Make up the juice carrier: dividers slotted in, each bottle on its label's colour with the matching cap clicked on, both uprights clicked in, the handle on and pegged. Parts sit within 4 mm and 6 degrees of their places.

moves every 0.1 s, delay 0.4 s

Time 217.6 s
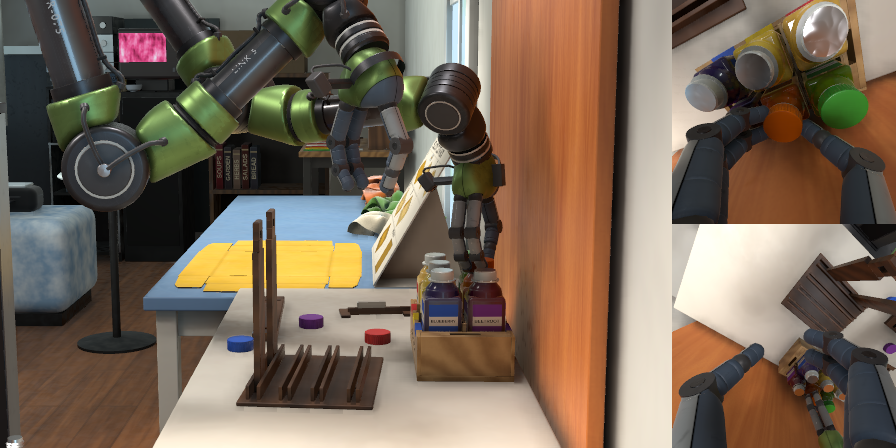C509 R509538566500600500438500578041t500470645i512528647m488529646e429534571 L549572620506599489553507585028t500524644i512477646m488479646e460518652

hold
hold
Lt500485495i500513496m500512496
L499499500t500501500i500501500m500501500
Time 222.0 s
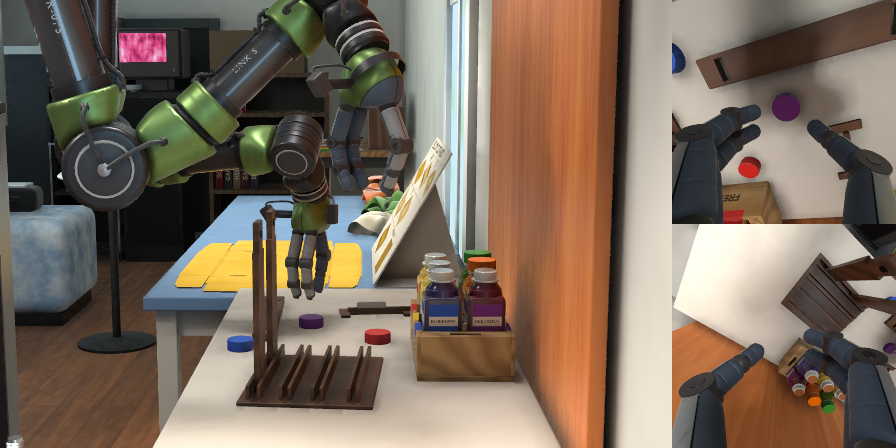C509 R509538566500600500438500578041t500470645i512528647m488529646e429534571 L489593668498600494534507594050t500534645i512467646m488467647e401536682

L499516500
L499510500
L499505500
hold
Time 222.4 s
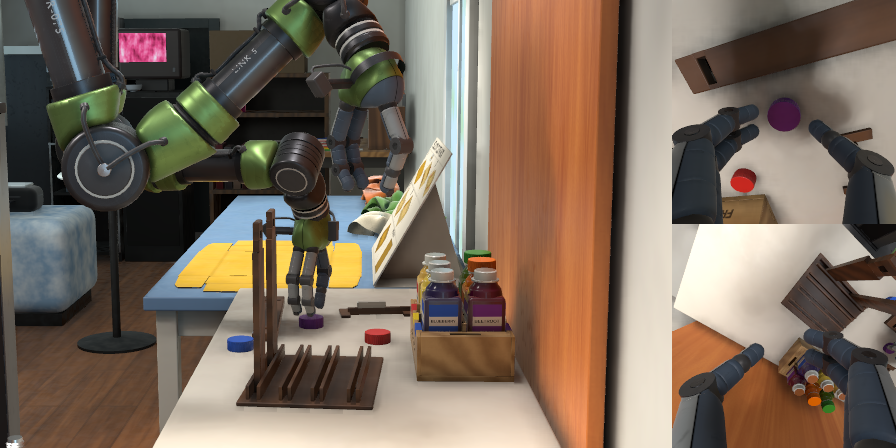C509 R509538566500600500438500578041t500470645i512528647m488529646e429534571 L489601668498600494534507594051t500535645i512466646m488467647e402536681

hold
hold
Lt500495500i500505500m500505500
hold
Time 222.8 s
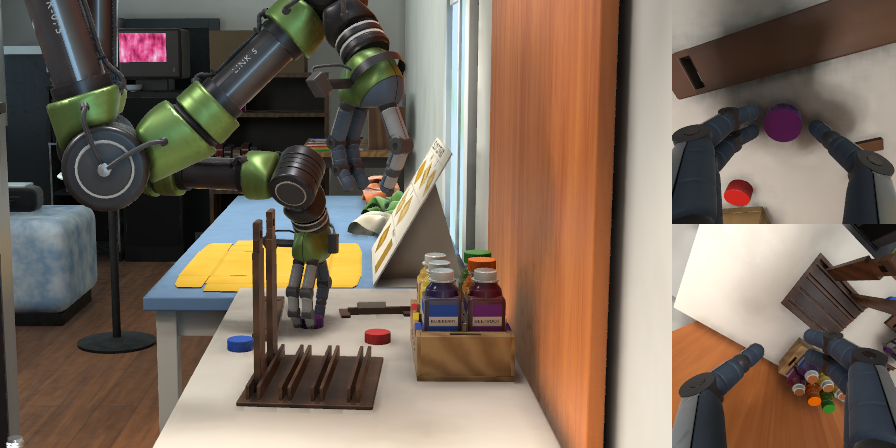C509 R509538566500600500438500578041t500470645i512528647m488529646e429534571 L489604668498600494534507594051t500535645i512466646m488467647e402536681

Lm500505500
Lt500496500i500505500m500505500
Lt500496500i500505500m500505500
Lt500496500i500505500m500505500
Lt500496500i500505500m500505500
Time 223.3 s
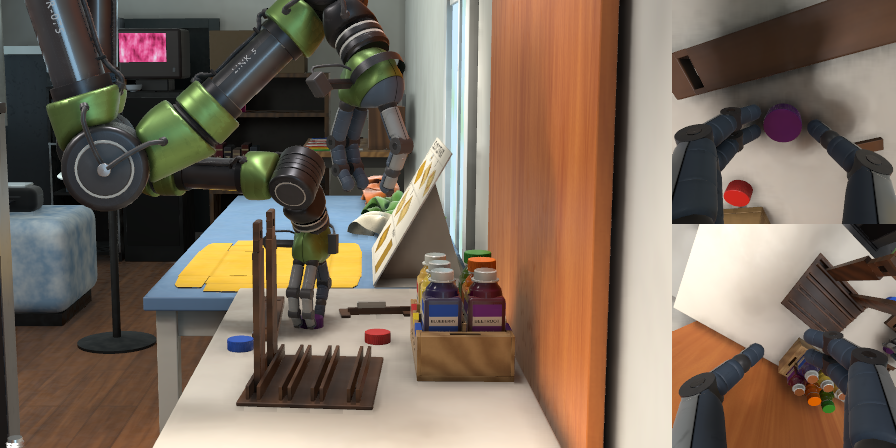C509 R509538566500600500438500578041t500470645i512528647m488529646e429534571 L489604668498600494534506594045t500532645i512470646m488470647e402536681

Lt500496500i500505500m500505500
Lt500501500i500505500m500505500
Lt500496499i500502499m500503499
Lt500488496i500508497m500508497
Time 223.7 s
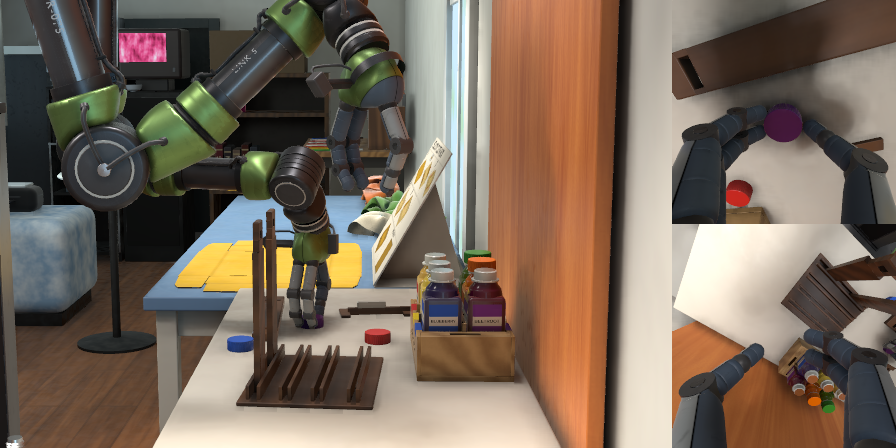C509 R509538566500600500438500578041t500470645i512528647m488529646e429534571 L489604668498600494534506594036t500528645i512475646m488476647e402536681

Lt500479493i500513495m500513495
L500495500499500500500t500479492i500515495m500515494
L501485499498500498500t500480493m500516495
L507470495497500496500i500516495
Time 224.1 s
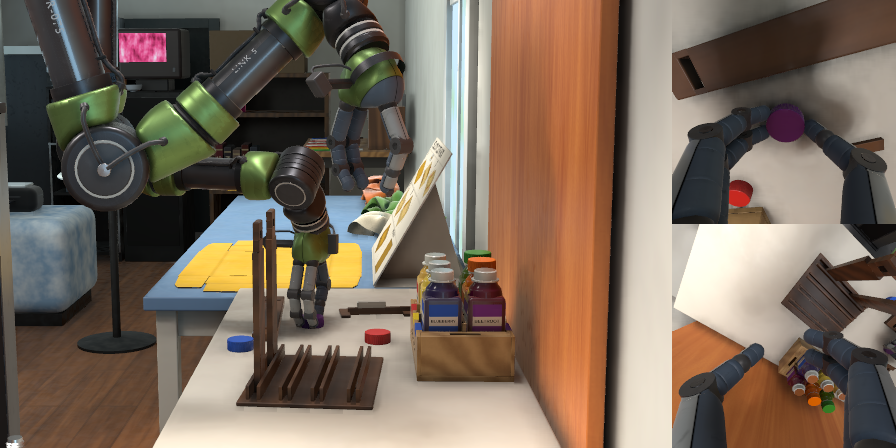C509 R509538566500600500438500578041t500470645i512528647m488529646e429534571 L489604668498600494534506594032t500527645i512478646m488479647e402536681

L516455488495500493500
L528445478495499493500
L537441467496498497500
L543443457498497501500
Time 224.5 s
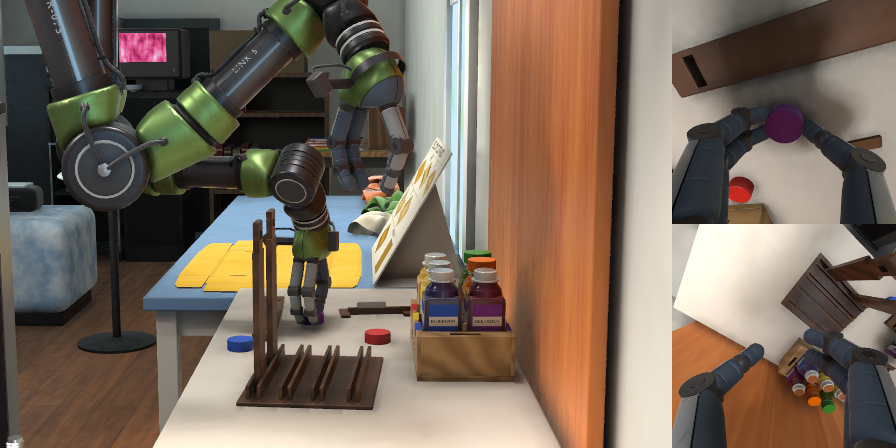C509 R509538566500600500438500578041t500470645i512528647m488529646e429534571 L489601668499600492534507594029t500525644i512478646m488479646e401536682

L546448448499497505500
L548453442500498507500
L548458438501500507500
L549462436501502506500
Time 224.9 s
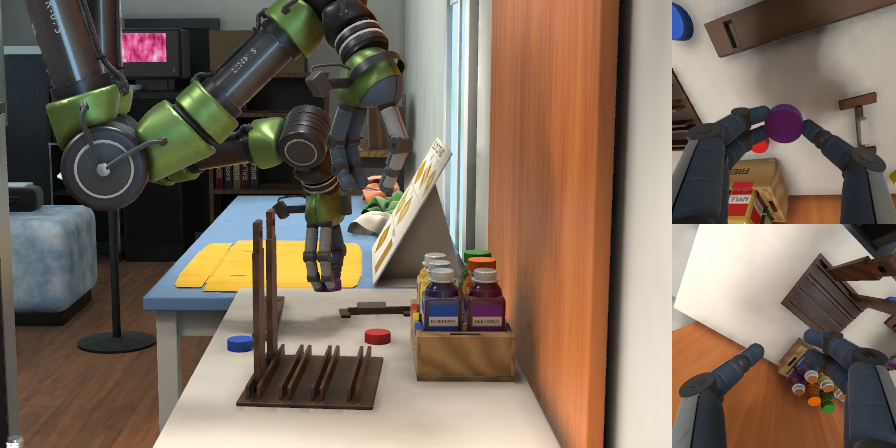C509 R508538566500600500438500578041t500470645i512528647m488529646e429534571 L499584660504599488533510594029t500525644i512478646m488479646e410537679

L550467435501503504500
L552471435502505502500
L554475435503507500500
L556480435504509497500
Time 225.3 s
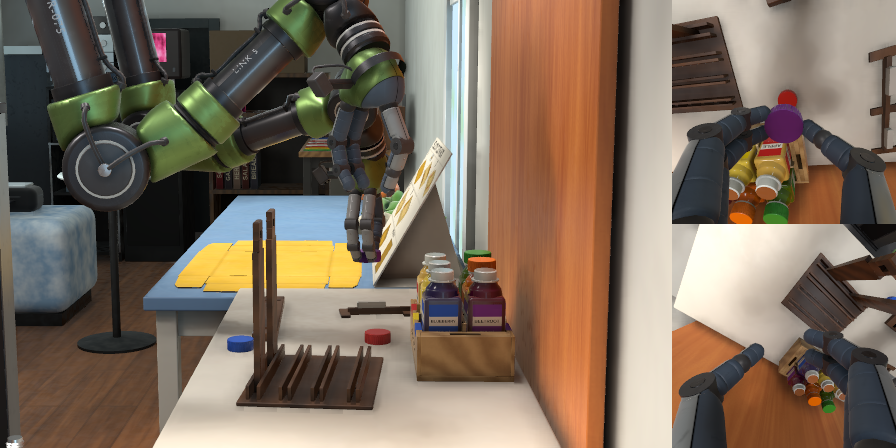C509 R509538566500600500438500578041t500470645i512528647m488529646e429534571 L514571642498599489532511594029t500525644i512478646m488479646e434533667

L557485437507511494500
L551493443510512492500
L542502454514513490500
L529509468514511491500
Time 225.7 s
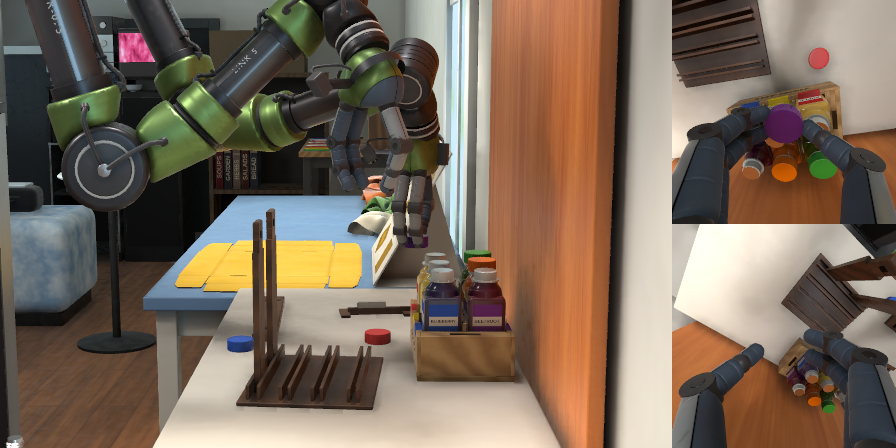C509 R509538566500600500438500578041t500470645i512528647m488529646e429534571 L531563622495600492537509592029t500525644i512478646m488479646e454522653

L516512482511508493500
L507511492507505495500
hold
hold
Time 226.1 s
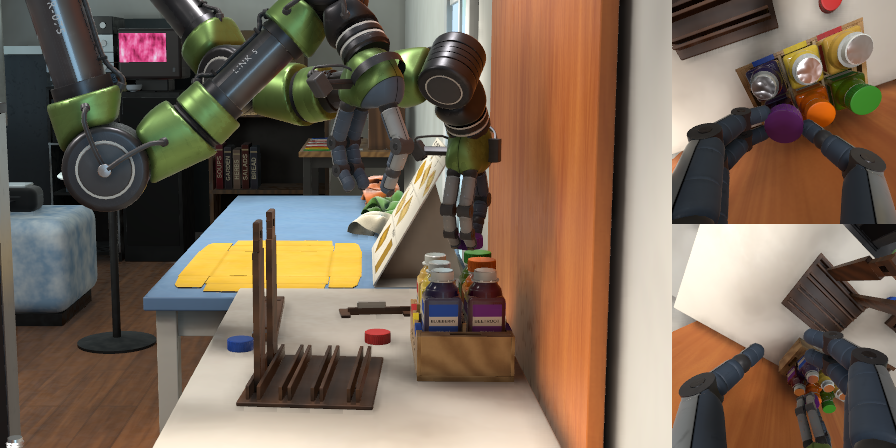C509 R509538566500600500438500578041t500470645i512528647m488529646e429534571 L546563606503600505549494587029t500525644i512478646m488479646e465507639

L499501501
hold
hold
hold
